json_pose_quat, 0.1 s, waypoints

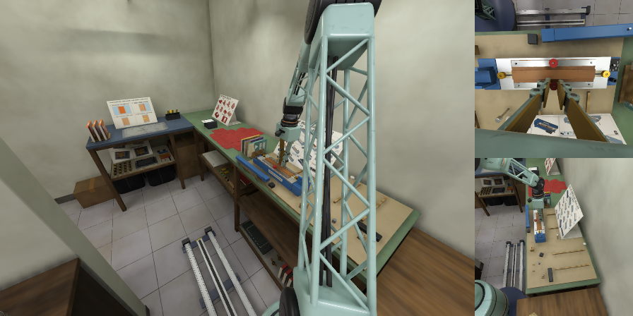R 607 -515 108, 0 0 -100, 99 -17 0, 20. Base. Camera 56 162 648, 72 -45 -53, -53 -85 0
{"arm": {"position": [0.607, -0.515, 0.108], "rotation": [0.000, -0.763, -0.646, -0.002], "gripper": 0.020}, "base": [0.000, 0.000, 0.000]}

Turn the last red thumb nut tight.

{"arm": {"position": [0.604, -0.515, 0.108], "rotation": [0.003, -0.903, -0.429, 0.001], "gripper": 0.000}}
